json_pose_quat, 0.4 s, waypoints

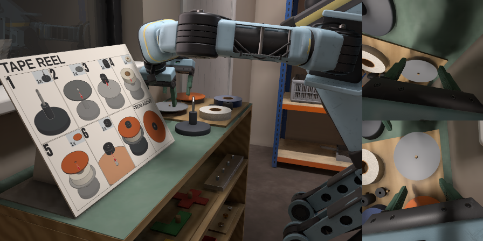R 604 -23 66, -3 35 -94, 100 8 0, 82. L 589 141 63, 2 -34 -94, 100 7 0, 82. Base. Camera 100 1162 339, 36 -89 -29, -93 -38 1
{"right": {"position": [0.604, -0.023, 0.066], "rotation": [0.131, -0.669, -0.722, -0.121], "gripper": 0.082}, "left": {"position": [0.589, 0.141, 0.063], "rotation": [0.124, 0.670, 0.722, -0.118], "gripper": 0.082}, "base": [0.000, 0.000, 0.000]}

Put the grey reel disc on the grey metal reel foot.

{"right": {"position": [0.600, -0.007, 0.024]}, "left": {"position": [0.589, 0.131, 0.025], "rotation": [0.123, 0.670, 0.722, -0.118]}}
